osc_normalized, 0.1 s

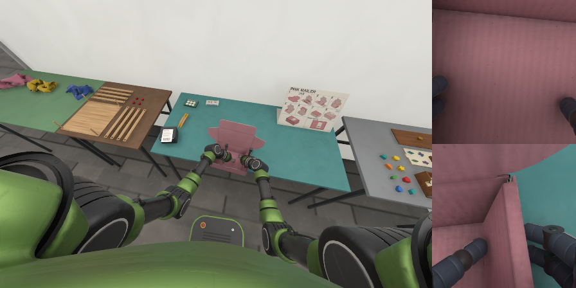R 583 -148 833, 59 -14 -79, -19 -98 4, 32, tips 0 -24 145, 12 25 146, -12 26 146. L 556 8 820, 31 -2 -95, -14 -99 -2, 108, tips 0 63 145, 12 -61 147, -12 -64 145. Base. Camera 97 10 1748, 53 7 -85, 14 -99 0

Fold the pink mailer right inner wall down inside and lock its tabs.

[0.004, 0.001, -0.002, 0.000, 0.009, 0.001, 0.40, 0.000, 0.000, 0.000, 0.000, 0.000, 0.000, 0.000, 0.000, 0.000, 0.000, 0.000, 0.000, 0.000, 0.000, 0.000, -0.68, 0.000, 0.000, 0.000, 0.000, 0.000, 0.000, 0.000, 0.000, 0.000, 0.000, 0.000, 0.000]
